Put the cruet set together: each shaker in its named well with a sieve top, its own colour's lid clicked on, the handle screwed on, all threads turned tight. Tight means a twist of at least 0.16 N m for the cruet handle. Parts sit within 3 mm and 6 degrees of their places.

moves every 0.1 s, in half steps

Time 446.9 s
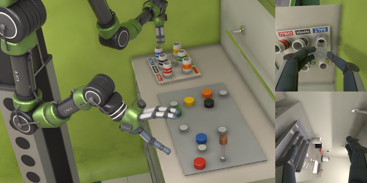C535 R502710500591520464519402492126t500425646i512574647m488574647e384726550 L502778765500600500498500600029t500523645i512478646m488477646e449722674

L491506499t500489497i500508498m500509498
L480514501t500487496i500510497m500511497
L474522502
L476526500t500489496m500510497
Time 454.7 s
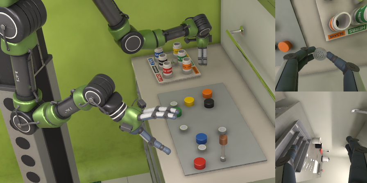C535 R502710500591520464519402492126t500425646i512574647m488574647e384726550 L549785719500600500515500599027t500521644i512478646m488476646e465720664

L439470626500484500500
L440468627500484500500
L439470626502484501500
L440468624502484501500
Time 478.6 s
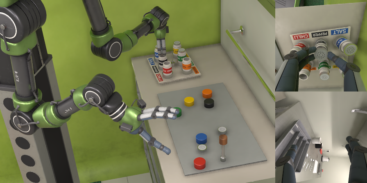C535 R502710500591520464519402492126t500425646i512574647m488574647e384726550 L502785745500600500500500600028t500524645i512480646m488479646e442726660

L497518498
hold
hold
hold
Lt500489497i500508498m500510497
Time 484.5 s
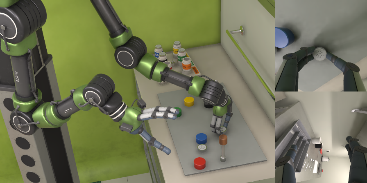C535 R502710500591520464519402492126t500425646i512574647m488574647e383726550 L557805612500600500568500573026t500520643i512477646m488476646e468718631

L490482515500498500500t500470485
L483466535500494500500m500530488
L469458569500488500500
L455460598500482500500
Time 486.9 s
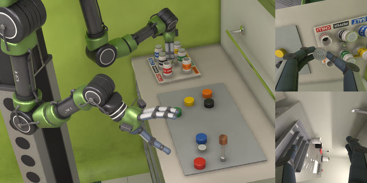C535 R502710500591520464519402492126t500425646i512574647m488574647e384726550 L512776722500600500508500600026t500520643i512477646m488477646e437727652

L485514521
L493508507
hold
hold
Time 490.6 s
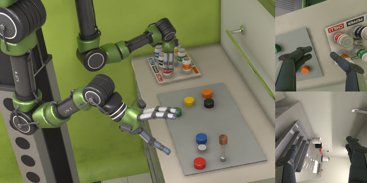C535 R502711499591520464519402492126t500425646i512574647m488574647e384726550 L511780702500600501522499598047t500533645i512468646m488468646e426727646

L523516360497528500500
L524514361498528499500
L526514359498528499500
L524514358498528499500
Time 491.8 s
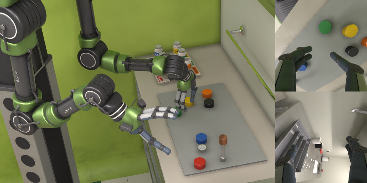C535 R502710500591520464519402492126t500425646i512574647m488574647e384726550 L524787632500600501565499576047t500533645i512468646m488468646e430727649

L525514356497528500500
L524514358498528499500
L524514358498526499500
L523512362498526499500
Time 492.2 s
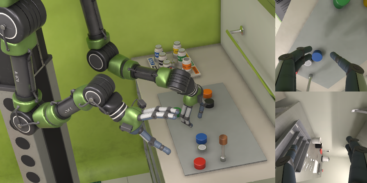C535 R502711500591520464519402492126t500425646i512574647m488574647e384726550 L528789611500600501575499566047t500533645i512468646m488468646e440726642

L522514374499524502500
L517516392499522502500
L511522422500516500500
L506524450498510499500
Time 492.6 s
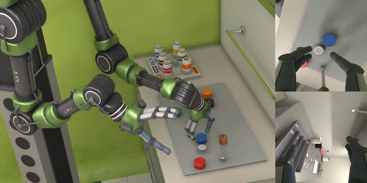C535 R502711500591520464519402492126t500425646i512574647m488574647e384726550 L533792589500600501584500554047t500533645i512468646m488468646e449724633

L501520478
hold
L497504498
hold
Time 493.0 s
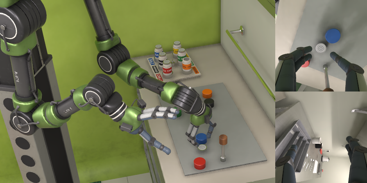C535 R502710500591520464519402492126t500425646i512574647m488574647e383726550 L533795587500600500585500552047t500533645i512468646m488468646e450724632

hold
hold
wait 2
L500524500
L502548501t500496500i500504500m500504500
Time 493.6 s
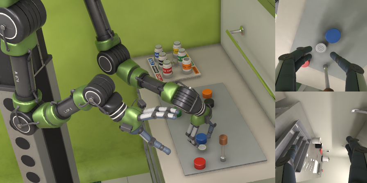C535 R502710500591520464519402492126t500425646i512574647m488574647e384726550 L533795586500600500585500552047t500533645i512468646m488468646e451724631

L500560500t500493500i500507500m500507500
L498552499t500488497i500509498m500509498
L496534499t500498500i500502500m500502500
Lt500497501i500504501m500504501
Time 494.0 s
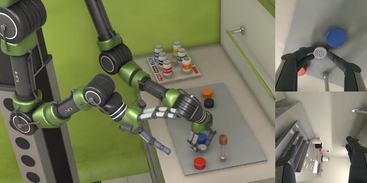C535 R502711500591520464519402492126t500425646i512574647m488574647e384726550 L534804587500600500585500553032t500524644i512475645m488475646e453723630

Lt500501501i500499501m500499501
Lt500480493i500515496m500515496
Lt500464481i500528488m500529488
Lt500460475i500534484m500535483
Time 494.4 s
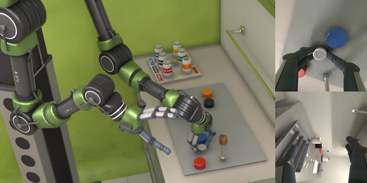C535 R502710500591520464519402492126t500425646i512574647m488574647e383726550 L534805587500600500585500552027t500521643i512477646m488476646e453723630

Lt500464479i500532485m500534484
L498496499t500466481i500532486
L499474502t500467482m500534485
L498448510500498500500t500468483i500531487
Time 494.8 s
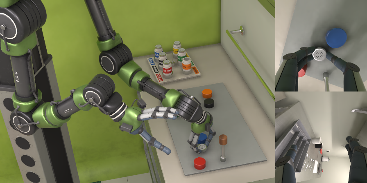C535 R502711500591520464519402492126t500425646i512574647m488574647e384726550 L534804587500600500585500553026t500519643i512477646m488476646e453723630

L496434544500494500500m500533486
L496434583500488500500
L498448618500482500500t500469484i500530487m500532486
L496464634502478501500
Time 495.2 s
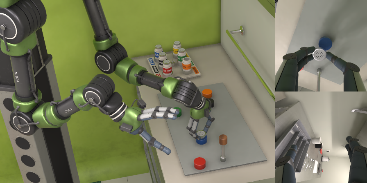C535 R502710500591520464519402492126t500425646i512574647m488574647e383726550 L534793598500600499582500557026t500520643i512477646m488476646e447725637

L497476640502478501500
L498480643503478500500
L499482641501478498500
L496482641501478498500
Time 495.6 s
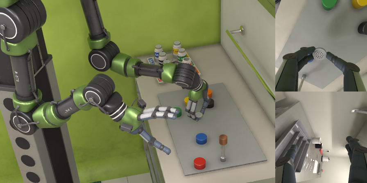C535 R502710500591520464519402492126t500425646i512574647m488574647e384726550 L534789622500600499574500567026t500520643i512477646m488476646e439727645

L496482641503478500500
L496482641503478500500t500470485
L498482643503478500500
L498482643501478498500
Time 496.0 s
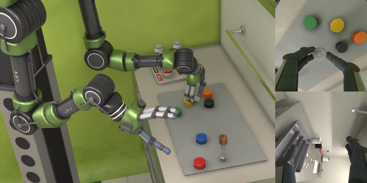C535 R502710500591520464519402492126t500425646i512574647m488574647e384726550 L534786646500600500565500576026t500520643i512477646m488476646e434727648

L498482643500478500500
L499480641503478500500i500529487m500531486
L499480641503478500500t500470486i500529488
L498480643503478500500
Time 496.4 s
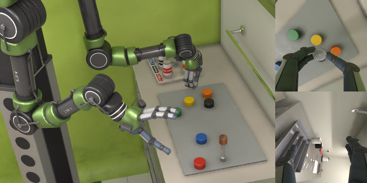C535 R502710500591520464519402492126t500425646i512574647m488574647e384726550 L534783670500600499555500584026t500520643i512477646m488476646e435727648

L498480643502478501500
L498482643502478501500
L498480643503478500500t500470485i500527488m500530487
L496482641501478498500
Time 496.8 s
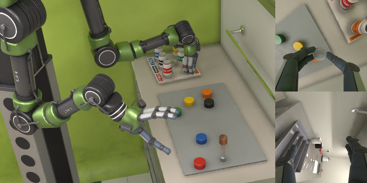C535 R502710500591520464519402492126t500425646i512574647m488574647e384726550 L534779694500600499543501590026t500521643i512478646m488477646e441727651

L496480641501478498500
L498482638501478498500
L498484628502480501500
L498490611502482501500
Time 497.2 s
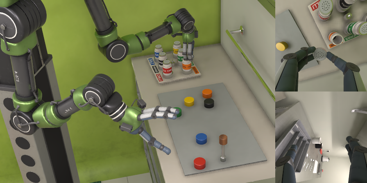C535 R502710500591520464519402492126t500425646i512574647m488574647e384726550 L535777718500600499532501595026t500521643i512478646m488477646e450725658

L497502581502488501500t500471486i500527489m500529488
L496512551503492500500
L497514522
hold
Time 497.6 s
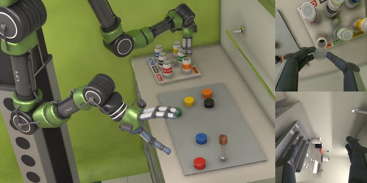C535 R502710500591520464519402492126t500425646i512574647m488574647e384726550 L535778729500600500526500597026t500521643i512478646m488477646e454723663

hold
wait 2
L496500499
hold
hold
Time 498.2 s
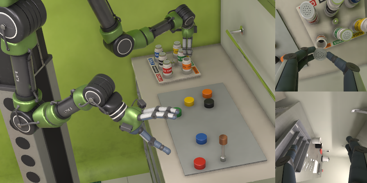C535 R502710500591520464519402492126t500425646i512574647m488574647e384726550 L535778729500600500526500597026t500521643i512478646m488477646e454723663

L486510502
L478518507
L474528509
L480528508
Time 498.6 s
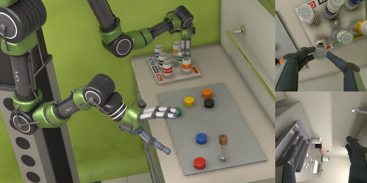C535 R502710500591520464519402492126t500425646i512574647m488574647e384726550 L532780730500600500526500597026t500521643i512478646m488477646e453723663

L488528504
L493526500
L496524499
L497524498
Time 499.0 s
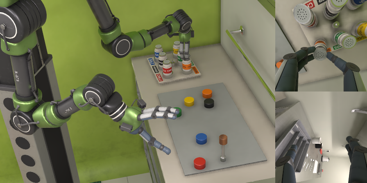C535 R502710500591520464519402492126t500425646i512574647m488574647e384726550 L531785731500600500526500597026t500521643i512478646m488477646e452724663

L497518498t500472487
hold
hold
hold
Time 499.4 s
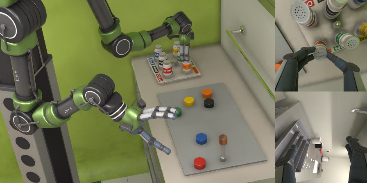C535 R502710500591520464519402492126t500425646i512574647m488574647e384726550 L531787731500600500526500597026t500521643i512478646m488477646e452724663

Lt500485495i500514495m500515495
L496502499500502500500t500499500i500501500m500501500
Lt500501500i500499500m500499500
Lt500502499i500497500m500497500
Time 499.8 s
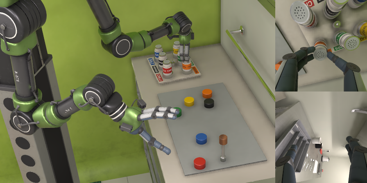C535 R502711500591520464519402492126t500425646i512574647m488574647e384726550 L531787731500600500527500596030t500523644i512476646m488475646e452724663

Lt500503499i500496500m500496500
Lt500507500i500493500m500493500
Lt500508501i500493500
L498494496
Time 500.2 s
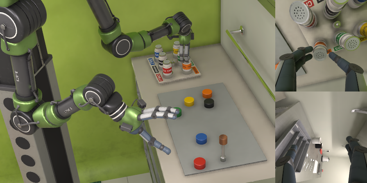C535 R502710500591520464519402492126t500425646i512574647m488574647e384726550 L531787731500600500527500596044t500530644i512470646m488469646e452724663

L501474491t500508501i500494500m500495500
L505456479500504500500t500506501
L515450447500514500500
L526462411500524500500
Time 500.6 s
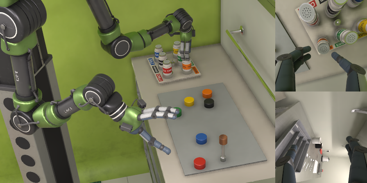C535 R502710500591520464519402492126t500425646i512574647m488574647e384726550 L533781726500600500531500595054t500537645i512465646m488465646e452724662

L534486382500534500500
L539508371500538500500
L539526368498538499500
L540532369498538499500
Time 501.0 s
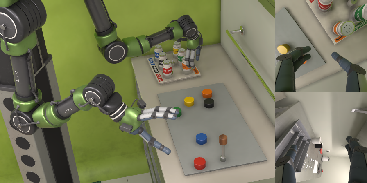C535 R502711500591520464519402492126t500425646i512574647m488574647e384726550 L540782705500600501550499587055t500537645i512465646m488465646e448725656

L539534371498538499500
L538534373498538499500
L534532385498534499500
L528532400498528499500
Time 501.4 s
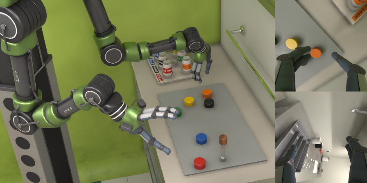C535 R502710500591520464519402492126t500425646i512574647m488574647e384726550 L547788685500600500567500574055t500537645i512465646m488465646e447726652

L519532431500520500500
L511532456500512500500
L504522481
L499512492498502499500
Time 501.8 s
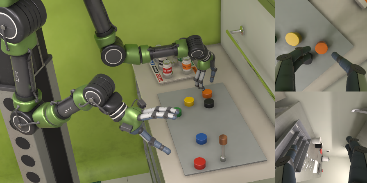C535 R502711500591520464519402492126t500425646i512574647m488574647e384726550 L549792678500600501572500569055t500537645i512465646m488465646e448726651

hold
hold
hold
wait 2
L502518501
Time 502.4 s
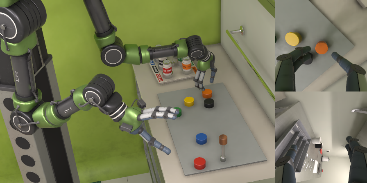C535 R502710500591520464519402492126t500425646i512574647m488574647e384726550 L549793678500600500572500569055t500537645i512465646m488465646e448726651

L503536502
L503552502
L500554500t500496500i500504500m500504500
L497546498t500495500
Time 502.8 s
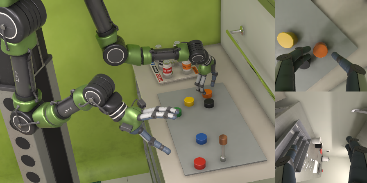C535 R502710500591520464519402492126t500425646i512574647m488574647e384726550 L550800678500600500572500569054t500536645i512465646m488465646e450725651

L497534498i500504500m500505500
L497520498t500495500i500504500m500504500
Lt500495500i500504500m500504500
Lt500495500i500504500m500504500
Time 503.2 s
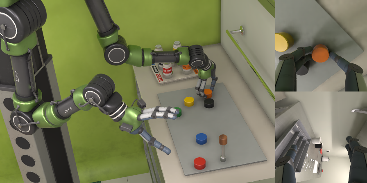C535 R502710500591520464519402492126t500425646i512574647m488574647e384726550 L550804678500600500572500569043t500530645i512470646m488470646e451725651

Lt500495500i500504500m500504500
Lt500501500i500504500m500499500
Lt500483494i500512497m500513497
Lt500465484i500526491m500527491
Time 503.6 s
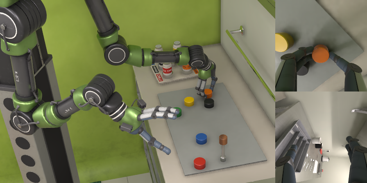C535 R502710500591520464519402492126t500425646i512574647m488574647e384726550 L550804678500600500572500569037t500527645i512473646m488472646e451725651

L496496502t500454472i500536484m500537484
L493478510500496500500t500461479i500532487m500534486
L489458526499490502500t500467484i500529489m500530488
L483440556499480502500t500471487i500527490m500528490
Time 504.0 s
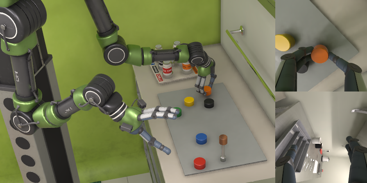C535 R502710500591520464519402492126t500425646i512574647m488574647e384726550 L549800681500600500570501571035t500524643i512473646m488472646e451725652

L475434585499470502500t500469486i500528490m500530489
L469432607499462502500t500464482i500532487m500534487
L466432615499458502500t500461478i500535485m500537484
L466432618497458500500t500459476i500537483m500538483
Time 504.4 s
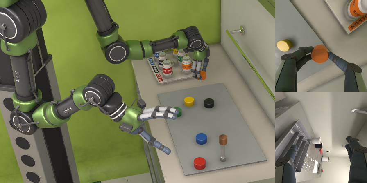C535 R502710500591520464519402492126t500425646i512574647m488574647e384726550 L545789698499600498553502584035t500524643i512473646m488472646e450725654

L464434617499458502500
L464434617499458502500
L464436614499458502500
L468442605499462502500t500460477i500535485m500539483
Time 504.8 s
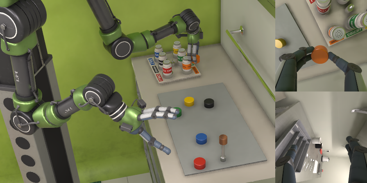C535 R502710500591520464519402492126t500425646i512574647m488574647e384726550 L539778718499600496531504595034t500524643i512474645m488472646e454724660

L472454593499466502500
L479474568500476500500
L485494543502484501500
L489506519
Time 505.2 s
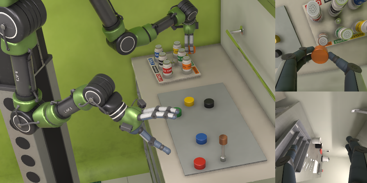C535 R502710500591520464519402492126t500425646i512574647m488574647e384726550 L536774729499600496518504598034t500524643i512475646m488472646e457722665

hold
hold
hold
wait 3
L480512503
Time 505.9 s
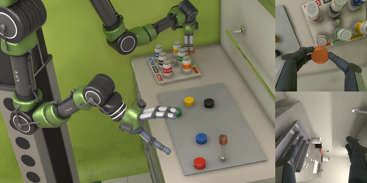C535 R502710500591520464519402492126t500425646i512574647m488574647e384726550 L536774730499600496517504598033t500524643i512475646m488472646e458722665

L467522506
L461534507
L469534505
L482532502
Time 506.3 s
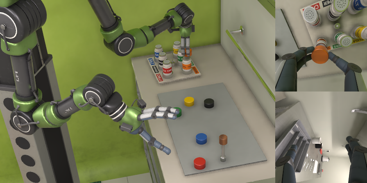C535 R502710500591520464519402492126t500425646i512574647m488574647e384726550 L531779731499600496517504598033t500524643i512475646m488472646e454723664

L492528501t500460478i500534484m500539482
L496524499
L497522498
L497520498
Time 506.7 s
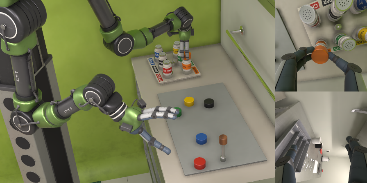C535 R502711500591520464519402492126t500425646i512574647m488574647e384726550 L531783731499600496517504598033t500524643i512475645m488472646e454723664

L497518498
L496512499
hold
hold
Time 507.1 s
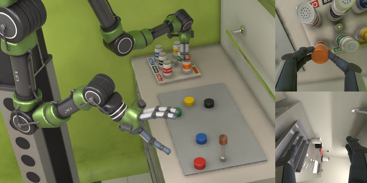C535 R502710500591520464519402492126t500425646i512574647m488574647e384726550 L531786731499600496517504598033t500524643i512475645m488472646e454723664

hold
L497506498
L497514498
L497522498
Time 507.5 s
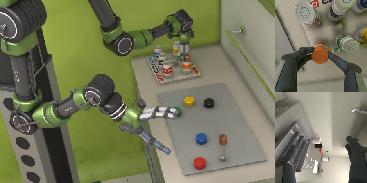C535 R502710500591520464519402492126t500425646i512574647m488574647e384726550 L531787731499600496517504598033t500524643i512475645m488472646e454723664

L497526498
L497524498
L497530498
hold
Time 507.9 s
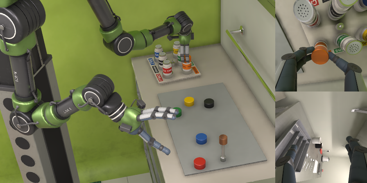C535 R501710499591520464519402492126t500425646i512574647m488574647e384726550 L531788731500600497517503598033t500524643i512476645m488472646e455722665

Lt500459475i500533486m500537485
hold
hold
L495526497
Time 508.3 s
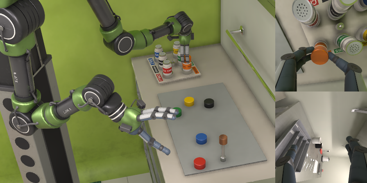C535 R501711499591520464519402492126t500425646i512574647m488574647e384726550 L531789731499600496518504598033t500523643i512475645m488471645e455722665

hold
L495518497t500478491i500518495m500520495
L495506497500500500500t500501500i500501500m500501500
L495498497t500501500i500499500m500499500
Lt500502500i500498500m500498500
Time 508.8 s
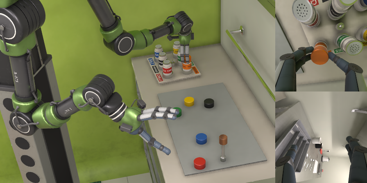C535 R502711500591520464519402492126t500425646i512574647m488574647e384726550 L531789731499600495518505598038t500526643i512473645m488469646e455723665

L495498497t500502500i500497500m500497500
Lt500507501i500494500m500495500
Lt500510502i500493501m500495501
Lm500497500
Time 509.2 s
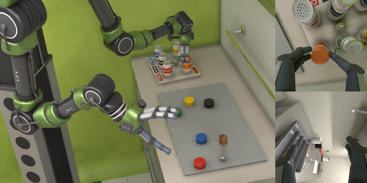C535 R502710500591520464519402492126t500425646i512574647m488574647e384726550 L531789731499600496518504598049t500532644i512467645m488465646e454723665

L497498498503502500500i500497501m500499500
L497500498507502497500t500502501
L497486498508500499500m500500501
L497462498
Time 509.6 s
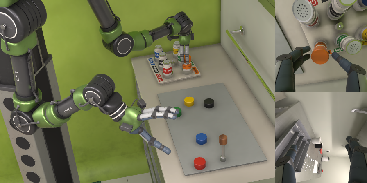C535 R502710500591520464519402492126t500425646i512574647m488574647e384726550 L531788731500600499518501598056t500537645i512464646m488464646e453723664

L496442478
L494442442501504498500
L492464404500510500500
L490492378500514500500
